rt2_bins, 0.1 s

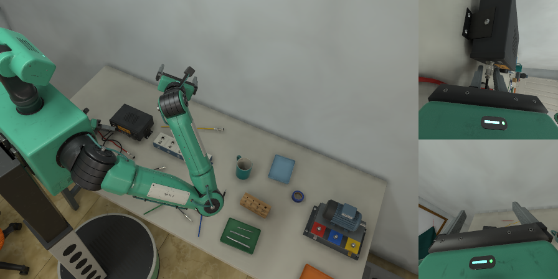R 495 -181 1518, 71 63 -31, 54 -77 -34, 110. L 415 301 847, 70 -55 -44, 13 -51 85, 25. Base. Camera -119 -868 2388, 45 39 -81, 68 -74 2

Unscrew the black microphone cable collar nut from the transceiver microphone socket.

0 128 128 128 128 128 128 0 128 128 128 131 129 128 181 128 128 128
